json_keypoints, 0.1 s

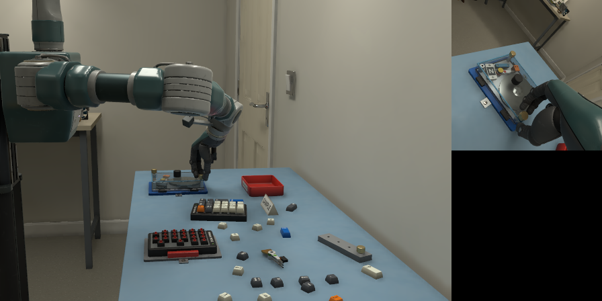R 441 63 904, 0 -1 -100, -36 93 -1, 21, tips 15 28 124, 24 65 125, 6 65 125, -10 40 66, -21 39 59. Base. Camera 297 -1285 1246, 15 97 -20, 99 -15 1
{"arm": {"points": [441.3, 64.2, 1023.9, 448.6, 43.3, 904.1, 433.5, 81.9, 903.6], "thumb": [14.8, 28.2, 124.3], "index": [24.0, 64.5, 125.1], "middle": [5.9, 64.7, 125.1], "ring": [-9.9, 40.4, 65.9], "little": [-21.1, 38.7, 59.5]}, "base": [0.0, 0.0, 0.000]}

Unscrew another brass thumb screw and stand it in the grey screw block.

{"arm": {"points": [439.5, 64.3, 1023.7, 442.2, 43.1, 903.8, 437.5, 84.5, 903.6], "thumb": [14.9, 27.4, 123.9], "index": [23.9, 63.9, 125.2], "middle": [5.9, 65.2, 125.2], "ring": [-9.9, 40.4, 66.0], "little": [-21.6, 38.7, 59.6]}, "base": [-0.1, 0.1, 0.000]}
